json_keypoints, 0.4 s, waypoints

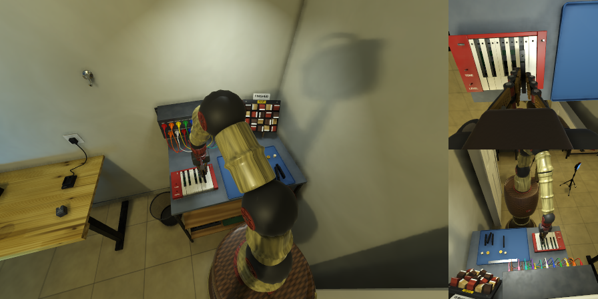R 560 -47 111, 0 -1 -100, -32 -95 1, 10. Base. Camera 43 148 963, 54 -36 -76, -55 -84 0
{"arm": {"points": [560.1, -45.7, 231.4, 564.3, -32.7, 111.3, 554.7, -61.5, 111.6]}, "base": [0.0, 0.0, 0.000]}

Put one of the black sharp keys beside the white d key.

{"arm": {"points": [616.0, 47.1, 226.4, 620.3, 60.7, 106.5, 611.4, 34.2, 106.4]}, "base": [-0.3, -0.7, 0.000]}
